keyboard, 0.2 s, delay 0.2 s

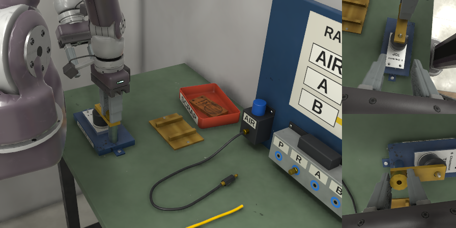R -124 544 820, 0 100 0, -59 0 81, 30. L -201 500 953, 31 79 -53, -86 0 -50, 45. Base. Camera 1424, 2 55 83, 100 -3 0

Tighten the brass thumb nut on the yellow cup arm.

R> d1 e23 x30
